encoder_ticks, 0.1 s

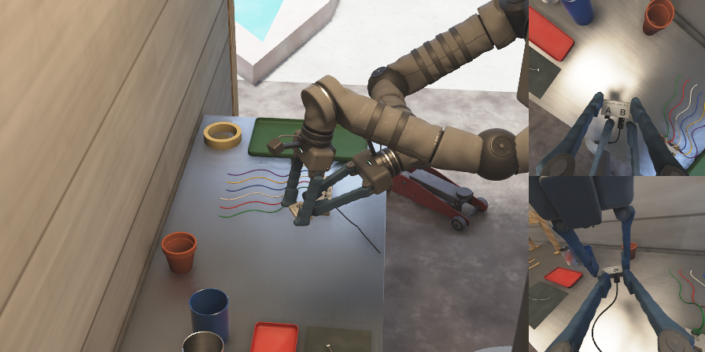R joints 57 20 -75 104 20 -98 107, 677 -21 137, 95 -1 -31, -1 -100 0, 25. L joints 79 -4 -55 45 85 -116 78, 722 -7 142, 24 0 -97, -1 -100 0, 53. Camera 1290 1321 1229, -29 -77 -57, -93 36 -2
2691,2271,1197,3227,2272,936,3267,25,2943,1997,1420,2560,3018,725,2931,53

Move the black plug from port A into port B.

2678,2312,1204,3310,2288,920,3254,25,2944,1994,1420,2554,3013,735,2916,40
